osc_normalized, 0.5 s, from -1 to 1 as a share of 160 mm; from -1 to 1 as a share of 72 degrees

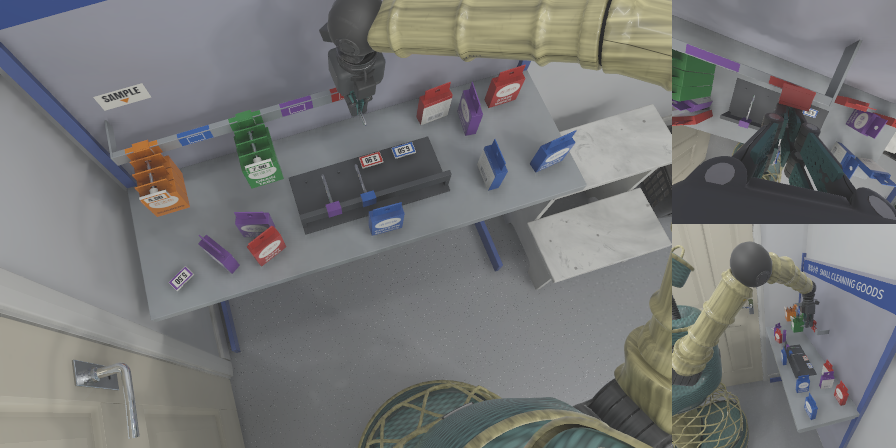R 757 -81 276, 12 -1 -99, -9 -100 0, 4. Camera 257 143 1115, 33 -10 -94, -43 -90 -5

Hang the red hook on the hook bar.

[0.013, 0.009, -0.001, 0.005, -0.002, -0.034, 0.99]
